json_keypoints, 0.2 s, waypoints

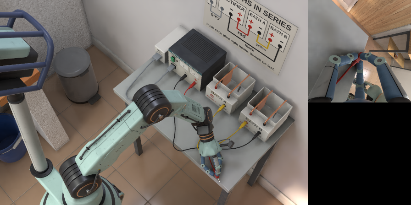R 399 -289 858, -30 -66 -69, -93 5 36, 9, tips 0 -13 146, 8 4 147, -13 8 146. Base. Camera -132 -551 2391, 33 39 -86, 71 -70 -4
{"arm": {"points": [435.3, -210.7, 940.8, 412.7, -290.1, 852.5, 385.6, -288.8, 863.1], "thumb": [0.0, -13.3, 145.7], "index": [7.9, 4.4, 147.0], "middle": [-12.8, 8.5, 146.2]}, "base": [0.0, 0.0, 0.000]}

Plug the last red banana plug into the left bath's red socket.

{"arm": {"points": [434.7, -210.4, 942.8, 408.5, -289.8, 856.2, 389.9, -289.1, 863.4], "thumb": [0.0, -9.3, 143.7], "index": [-1.1, -0.6, 141.0], "middle": [-5.8, 3.5, 142.2]}}
